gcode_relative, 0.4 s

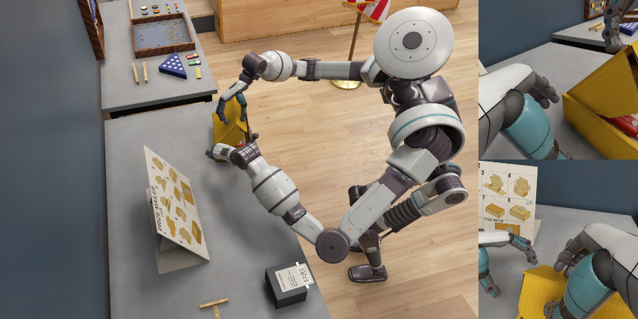R 764 -122 196, -11 42 -90, 99 14 -6, 53, tips 21 21 153, 30 94 154, 6 94 154. L 792 12 88, -5 -48 -88, -95 30 -11, 99, tips 22 2 154, 30 -117 155, 6 -118 154. Base. Camera 674 1175 1303, 4 -69 -72, -100 -3 -2

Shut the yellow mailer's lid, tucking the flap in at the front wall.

T1 G91 G1 X-4.9 Y-1.4 Z-9.1 A0.3 B-5.2 C-1.0 S50.1
T2 G91 G1 X21.1 Y-35.0 Z-30.1 A2.4 B-2.2 C-2.8 S99.5
